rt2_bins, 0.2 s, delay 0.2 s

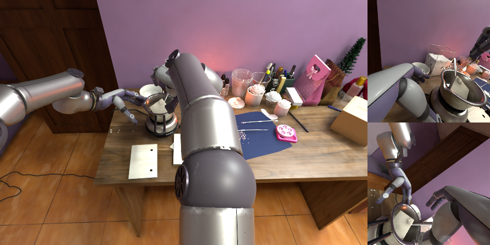R 765 59 201, 46 18 -87, 46 79 41, 67, tips 16 10 137, 26 94 138, 5 93 138, -11 30 88. L 761 176 86, 10 -76 -64, -99 -14 1, 106, tips 17 12 136, 28 -115 137, 5 -116 138, -18 -116 134. Camera 215 -134 634, 68 16 -71, 25 -97 2

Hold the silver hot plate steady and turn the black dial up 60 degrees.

0 125 96 120 134 150 127 92 128 128 128 128 128 128 128 128 128 128 128 128 130 119 120 128 128 128 0 128 128 128 128 128 128 128 128 128 128 128 128
